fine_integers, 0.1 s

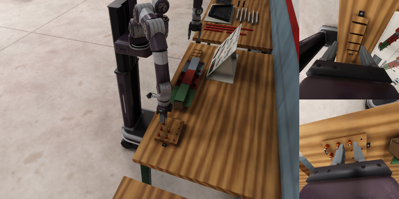R 316 -493 958, 1 0 -100, 0 100 0, 29. L 295 339 1034, -1 0 -100, 100 0 -1, 68. Base. Camera 553 -1271 1855, -28 68 -68, 93 36 -2
31593,-49263,95828,63,31326,53,2877,29469,33916,103361,-22207,-22156,41,6776,0,0,0

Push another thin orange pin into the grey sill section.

31607,-49175,95168,65,31330,57,2877,29485,33901,103362,-22209,-22157,45,6776,2,1,0
